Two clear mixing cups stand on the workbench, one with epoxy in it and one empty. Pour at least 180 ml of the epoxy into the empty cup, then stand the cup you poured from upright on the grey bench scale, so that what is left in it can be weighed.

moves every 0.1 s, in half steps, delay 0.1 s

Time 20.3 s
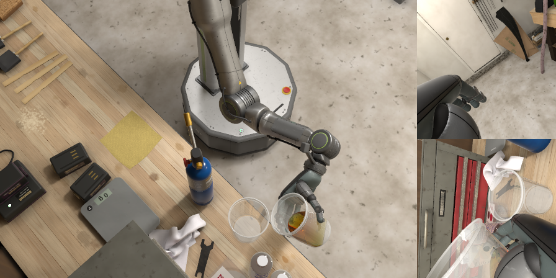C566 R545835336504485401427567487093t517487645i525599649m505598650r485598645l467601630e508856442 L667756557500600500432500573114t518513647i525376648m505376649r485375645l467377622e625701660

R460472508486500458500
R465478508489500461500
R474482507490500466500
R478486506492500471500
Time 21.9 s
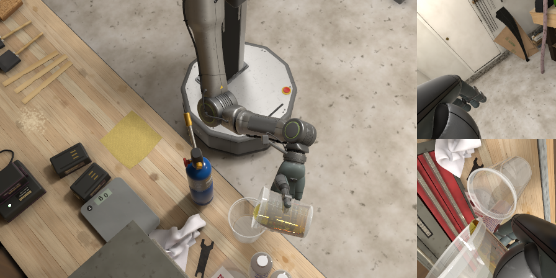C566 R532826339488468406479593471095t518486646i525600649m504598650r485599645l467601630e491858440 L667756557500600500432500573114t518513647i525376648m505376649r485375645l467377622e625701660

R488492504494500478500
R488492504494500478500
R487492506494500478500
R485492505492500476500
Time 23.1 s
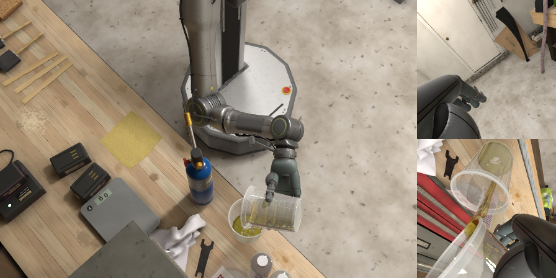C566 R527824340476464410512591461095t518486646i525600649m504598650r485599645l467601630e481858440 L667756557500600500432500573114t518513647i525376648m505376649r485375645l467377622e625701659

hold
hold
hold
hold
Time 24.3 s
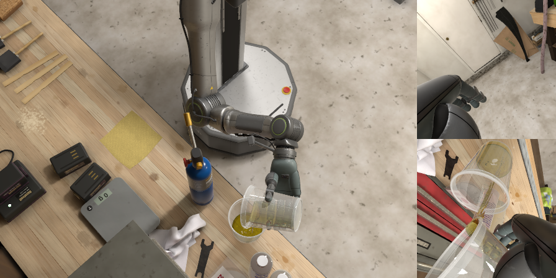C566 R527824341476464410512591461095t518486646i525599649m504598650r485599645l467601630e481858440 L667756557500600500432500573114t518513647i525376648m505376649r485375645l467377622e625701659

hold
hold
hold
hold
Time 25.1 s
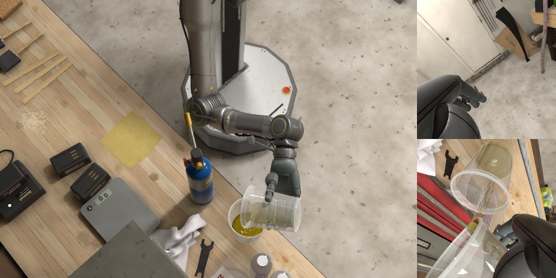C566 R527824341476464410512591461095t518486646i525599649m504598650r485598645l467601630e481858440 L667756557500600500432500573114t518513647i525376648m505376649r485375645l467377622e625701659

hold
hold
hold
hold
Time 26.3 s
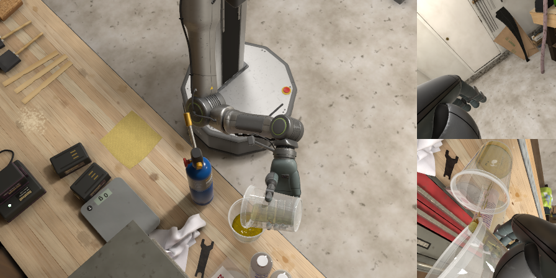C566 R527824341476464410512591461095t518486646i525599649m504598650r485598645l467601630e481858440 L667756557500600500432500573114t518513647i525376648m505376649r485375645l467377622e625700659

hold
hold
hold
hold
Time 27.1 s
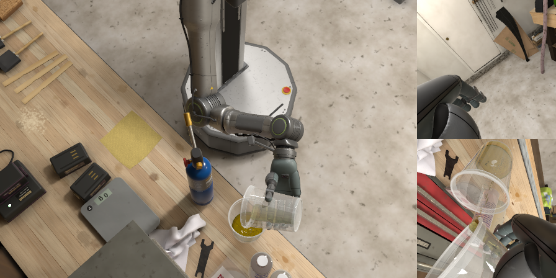C566 R527824341476464410512591461095t518486646i525599649m504598650r485598645l467601630e481858440 L667756557500600500432500573114t518513647i525376648m505376649r485375645l467377622e625700659

hold
hold
hold
hold
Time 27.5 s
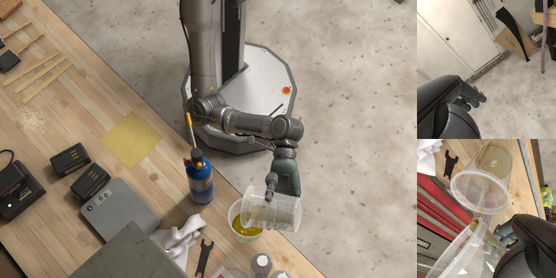C566 R527824341476464410512591461095t518486646i525599649m504598650r485598645l467601630e481858440 L667756557500600500432500573114t518513647i525376648m505376649r485375645l467377622e625700659

R497496503499500497500
R495496502498500493500
R490494504496500488500
R485492505494500483500
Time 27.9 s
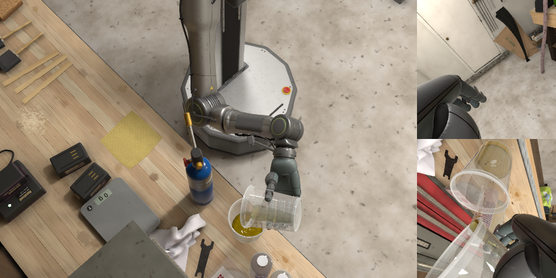C566 R526824341476464410513591460095t518486646i525599649m504598650r485598645l467601630e481858440 L667756557500600500432500573114t518513647i525376648m505376649r485375645l467377622e625700659

R483490506494500478500
R483490506492498476500
R483490506491498473500
R480490507491500473500
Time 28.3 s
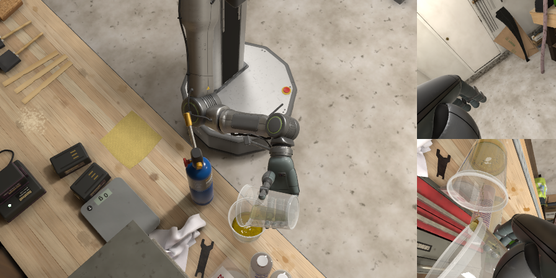C566 R524823341472464411524587457095t518486646i525599649m504598650r485598645l467601630e477858440 L667756557500600500432500573114t518513647i525376648m505376649r485375645l467377622e625701659

R480492507492500476500
R480492507492500476500
R483494506492500477500
R485494505494500478500
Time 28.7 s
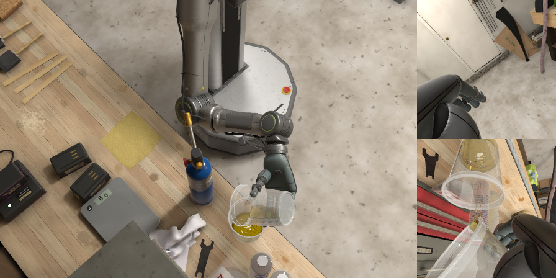C566 R521822342467465413537581453095t518486646i525599649m504598650r485598645l467601630e472858440 L667756557500600500432500573114t518513647i525376648m505376649r485375645l467377622e625700659

R490496504496500483500
R492496503496500490500
R495496502498500495500
hold
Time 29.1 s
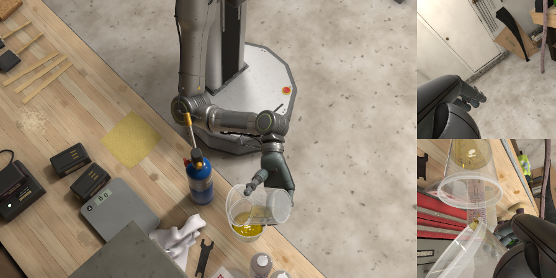C566 R519821343463466414545575451095t518486646i525599649m504598650r485598645l467601630e469858440 L666756557500600500432500573114t518513647i525376648m505376649r485375645l467377622e625700659

hold
hold
hold
hold
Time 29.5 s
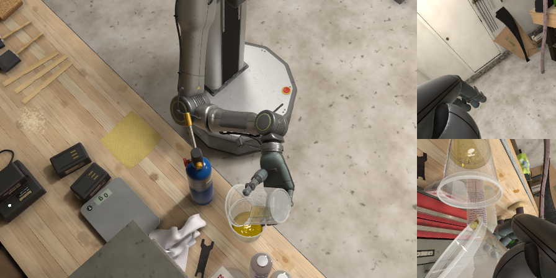C566 R519821343463466414545574451095t518486646i525599649m504598650r485598645l467601630e469858440 L667756557500600500432500573114t518513647i525376648m505376649r485375645l467377622e625700659

hold
hold
hold
hold
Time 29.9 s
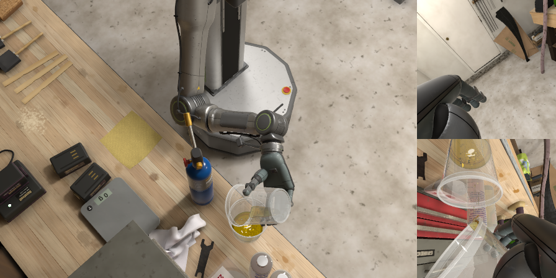C566 R519821343463466414545574451095t518486646i525599649m504598650r485598645l467601630e469857440 L667756557500600500432500573114t518513647i525376648m505376649r485375645l467377622e625700659

hold
hold
hold
hold
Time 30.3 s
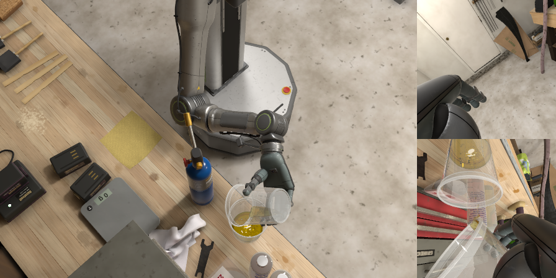C566 R519821343463466414545574451095t518486646i525599649m504598650r485598645l467601630e469857440 L667756557500600500432500573114t518513647i525376648m505376649r485375645l467377622e625700659

hold
hold
hold
hold
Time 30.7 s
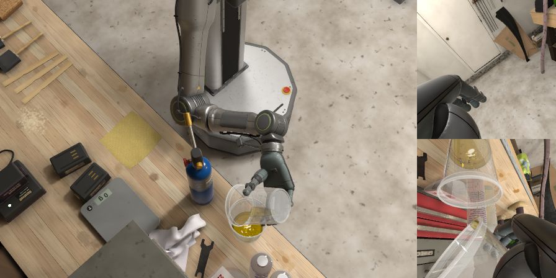C566 R519821343463466414545574451095t518486646i525599649m504598650r485598645l467601630e469857440 L667756557500600500432500573114t518513647i525376648m505376649r485375645l467377622e625700659

hold
hold
hold
hold
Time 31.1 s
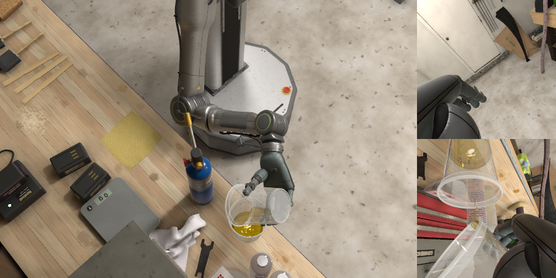C566 R519821343463466414545574451095t518486646i525599649m504598650r485598645l467601630e469857440 L667756557500600500432500573114t518513647i525376648m505376649r485375645l467377622e625700659

hold
hold
R502500501502500507500
R509502499506500517500
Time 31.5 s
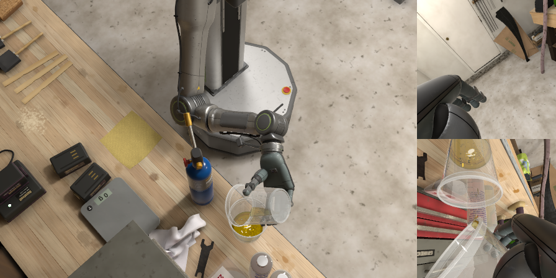C566 R519821343463466414545574451095t518486646i525599649m504598650r485598645l467601630e469857440 L667756557500600500432500573114t518513647i525376648m505376649r485375645l467377622e625700659

R521508495510500534500
R531512493515500549500
R539516489519500561500
R541514488520500568500
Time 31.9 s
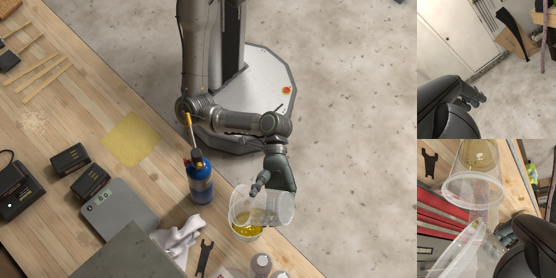C566 R522822342468464412532583455095t518486646i525599649m504598650r485598645l467601630e474858440 L666756557500600500432500573114t518513647i525376648m505376649r485375645l467377622e625700659

R540514490521500571500
R538514491521500571500
R535514492522500569500
R535516492522500569500
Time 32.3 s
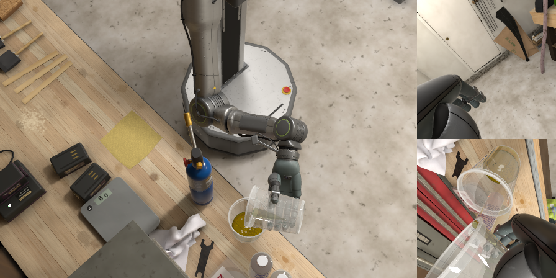C566 R529825340483465408496594465095t518486646i525599649m504598650r485598645l467601630e486858440 L667756557500600500432500573114t518513647i525376648m505376649r485375645l467377622e625700659

R536516491520500570500
R539520489521500571500
R545524490521500571500
R548532489521500571500
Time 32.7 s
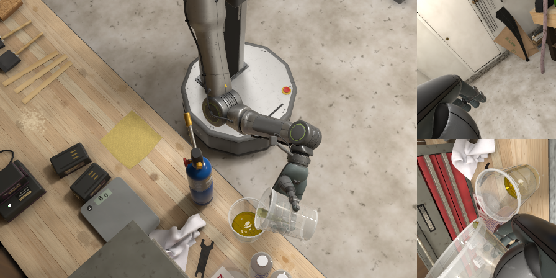C566 R536829338496473404457587477095t518486646i525599649m504598650r485598645l467601630e496858441 L667756557500600500432500573114t518513647i525376648m505376649r485375645l467377622e625701660

R552538488522500569500
R550538492520502568500
R542528508521502566500
R526518532520504564500
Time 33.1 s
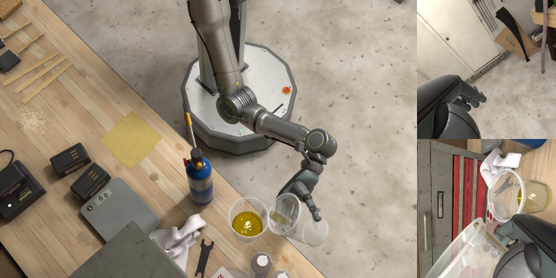C566 R545835335505485401425565487095t518486646i525599649m504598650r485598645l467601630e508856443 L667756557500600500432500573114t518513647i525376648m505376649r485375645l467377622e625701660

R497504572520508559500
R468498608516512552500
R443494634514514542500
R424496644511514532500
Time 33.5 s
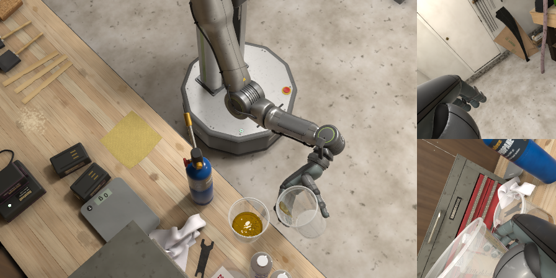C566 R547838345504499400406535496095t518486646i525599649m504598650r485598645l467601630e513860450 L667756557500600500432500573114t518513647i525376648m505376649r485375645l467377622e625701660

R411500643509514525500
R402506638507514520500
R396508633506512517500
R389512628505512515500
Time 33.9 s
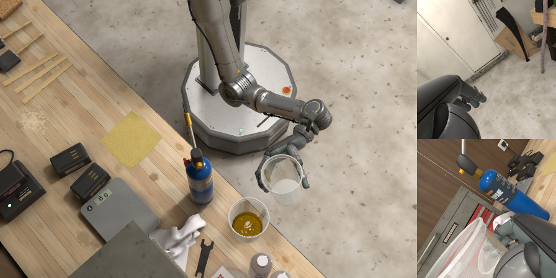C566 R534838369497506400402518505095t518486646i525599649m504598650r485598645l467601630e507871468 L667756557500600500432500573114t518513647i525376648m505376649r485375645l467377622e625700660

R381514621506510513500
R373516613504510510500
R363518603504508510500
R356522591503506508500
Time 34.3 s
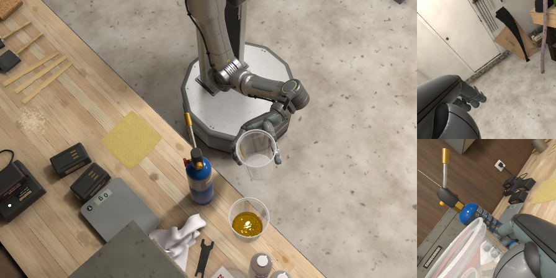C566 R515841390491510401401509510095t518486646i525599649m504598650r485598645l467601630e497880489 L667756557500600500432500573114t518513647i525376648m505376649r485375645l467377622e625700659

R348524575503504508500
R343524560503504508500
R338526539
R336524519502502505500
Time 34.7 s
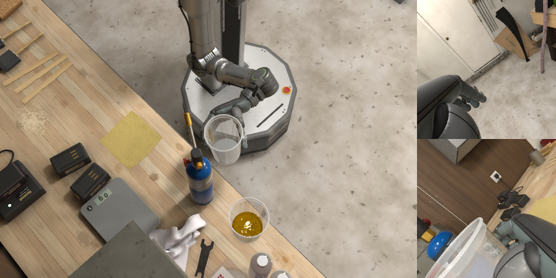C566 R491845403488512402401504513095t518486646i525599649m504598650r485598645l467601630e476883504 L667756557500600500432500573114t518513647i525376648m505376649r485375645l467377622e625700659

R344522496503502503500
R355518479505502504500
R368516463
R381514448503500503500
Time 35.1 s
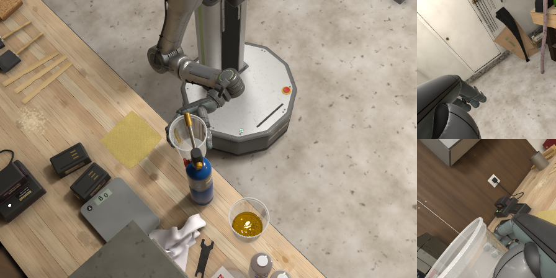C566 R465849405487513402401501513095t518486646i525599649m504598650r485598645l467601630e440876503 L666756557500600500432500573114t518513647i525376648m505376649r485375645l467377622e625700659

R386512440
R389510426504500501500
R389508415504500501500
R391508401504500501500
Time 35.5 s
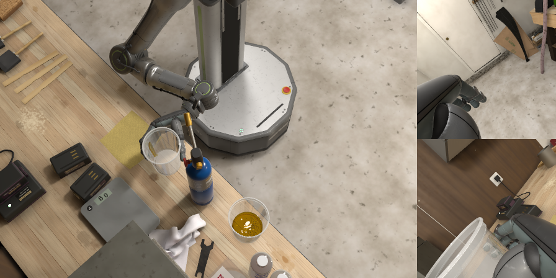C566 R445852395488514402401499512095t518486646i525599649m504598650r485598645l467601630e412857491 L667756557500600500432500573114t518513647i525376648m505376649r485375645l467377622e625700659

R392510388
R396512377
R403514369503500499500
R418522377
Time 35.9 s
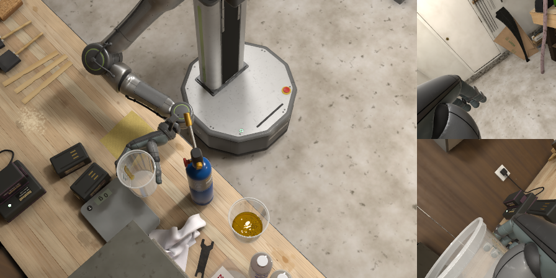C566 R427854376488514402401498512095t518486646i525599649m504598650r485598645l467601630e397836476 L666756557500600500432500573114t518513647i525376648m505376649r485375645l467377622e625700659

R434530394
R455534424
R473532453
R488524476
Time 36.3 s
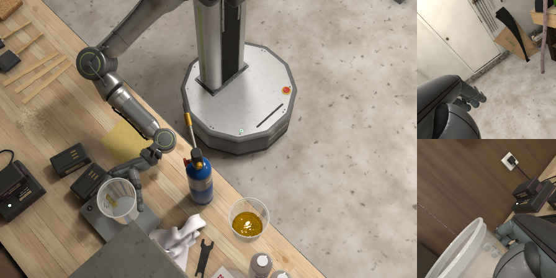C566 R414859357488515402401499512095t518486646i525599649m504598650r485598645l467601630e397830467 L666756557500600500432500573114t518513647i525376648m505376649r485375645l467377622e625700659

R497514490502500501500
hold
hold
hold
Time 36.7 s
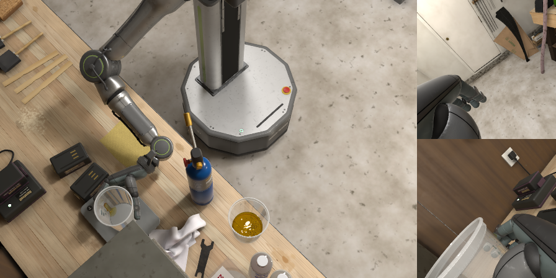C566 R413862354488515402401498512095t518486646i525599649m504598650r485598645l467601630e399832466 L666756557500600500432500573114t518513647i525376648m505376649r485375645l467377622e625700659

hold
hold
hold
R503496503
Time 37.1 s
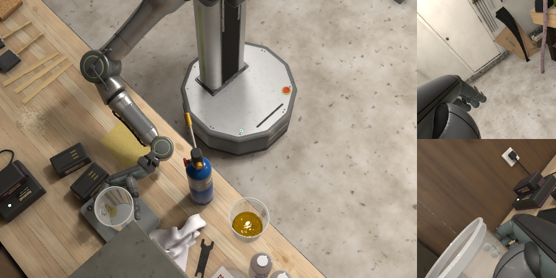C566 R413862354488516402401498512095t518486646i525599649m504598650r485598645l467601630e399832466 L666756557500600500432500573114t518513647i525376648m505376649r485375645l467377622e625700659

hold
hold
hold
hold
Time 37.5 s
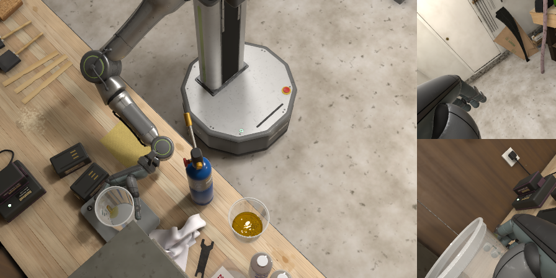C566 R413862354488516402401498512095t518486646i525599649m504598650r485598645l467601630e399832466 L666756557500600500432500573114t518513647i525376648m505376649r485375645l467377622e625700659

hold
hold
hold
hold
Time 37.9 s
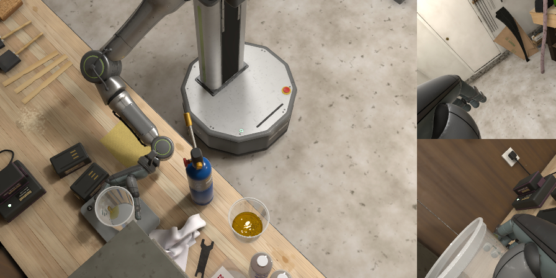C566 R413862354488516402401498512095t518486646i525599649m504598650r485598645l467601630e400832466 L666756557500600500432500573114t518513647i525376648m505376649r485375645l467377622e625700659

hold
hold
hold
hold
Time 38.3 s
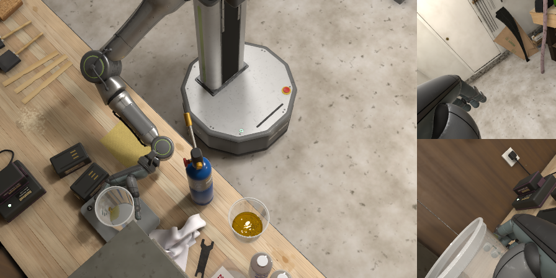C566 R413862354488516402401498512095t518486646i525599649m504598650r485598645l467601630e400832466 L666756557500600500432500573114t518513647i525376648m505376649r485375645l467377622e625700659

hold
hold
hold
hold
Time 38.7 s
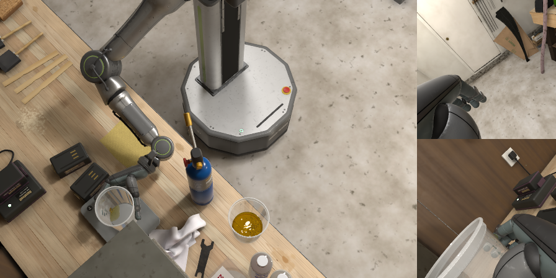C566 R413862354488516402401498512095t518486646i525599649m504598650r485598645l467601630e400832466 L666756557500600500432500573114t518513647i525376648m505376649r485375645l467377622e625700659

hold
hold
hold
hold
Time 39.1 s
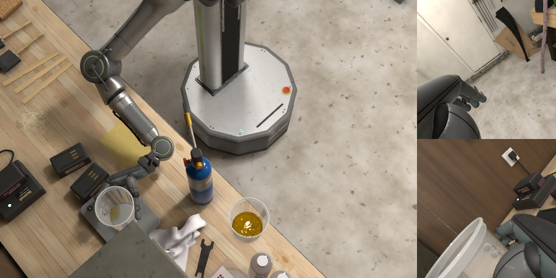C566 R413862354488516402401498512095t518486646i525599649m504598650r485598645l467601630e400832466 L666756557500600500432500573114t518513647i525376648m505376649r485375645l467377622e625700659

R501500503
R501504503
R499506502
R499506504
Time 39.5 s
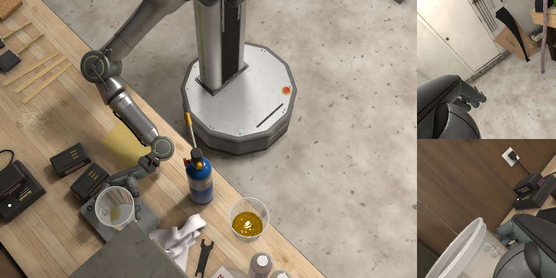C566 R413863354488516402401498512095t518486646i525599649m504598650r485598645l467601630e400833466 L666756557500600500432500573114t518513647i525376648m505376649r485375645l467377622e625700659

R499504504
R500504504
R501504503
R501506503
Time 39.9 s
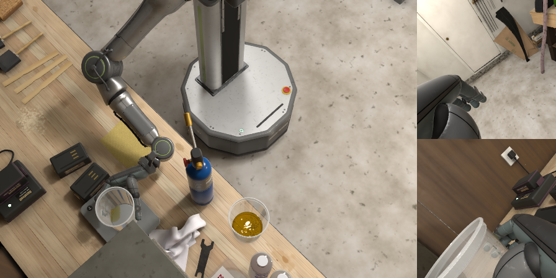C566 R413864354488516402401498512095t518486646i525599649m504598650r485598645l467601630e400834466 L666756557500600500432500573114t518513647i525376648m505376649r485375645l467377622e625700659

R499498502
hold
hold
hold
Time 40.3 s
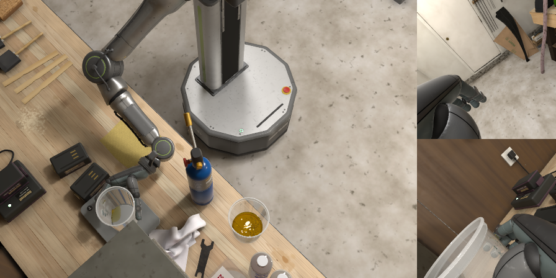C566 R413864354488516402401498512095t519486646i525599649m505598650r485598645l467601630e401834466 L666756557500600500432500573114t518513647i525376648m505376649r485375645l467377622e625700659

hold
hold
Rt499517504i500487499
Rt500508502i500494500m500495499
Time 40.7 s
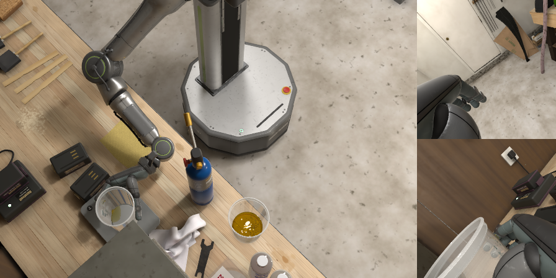C566 R413864354488516402401498512095t519486646i525599649m504598650r485598645l467601630e400834466 L666756557500600500432500573114t518513647i525376648m505376649r485375645l467377622e625700659

Rt500500499i499500500m500500501r500501500
Ri500501500m500501500l500501500
Rt500499500r500501500
Rt500499500i500501500m500501500r500502500l500502500
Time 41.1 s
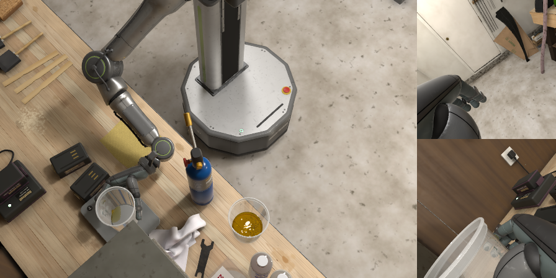C566 R413864354488516402401498512097t519485645i525601649m504599650r485599645l467602630e400834466 L666756557500600500432500573114t518513647i525376648m505376649r485375645l467377622e625700659

Rt500499500i500501500m500501500r500502500l500502500
Rt499495497i500505500m500505500r500506500l500505499
Rt498491494i500513500m500513499r500512500l500510497
Rt499489492i500519500m500518499r500517500l500514495
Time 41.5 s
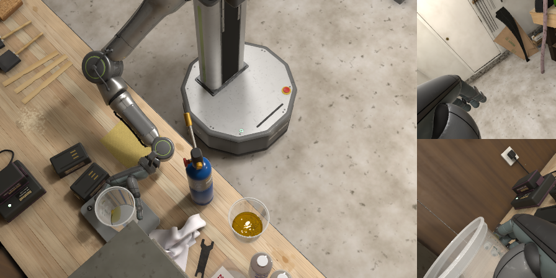C566 R413864354488516402401498512104t519481644i525604649m504602650r485602645l467605630e400834466 L666756557500600500432500573114t518513647i525376648m505376649r485375645l467377622e625700659

Rt498491494i500518498m500518499r500515499l499515493
Rt500496498i500511497m500514498r500516497l500508496
Rt501500500m500509498l500505497
Rt501503501i500504498l500505497
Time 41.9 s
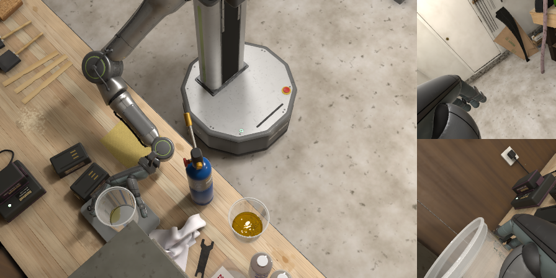C566 R413864354488516402401498512114t517469636i525625648m504624649r485623644l467622623e400834466 L666756557500600500432500573114t518513647i525376648m505376649r485375645l467377622e625700659

hold
Rt500503502
Ri500505498
hold
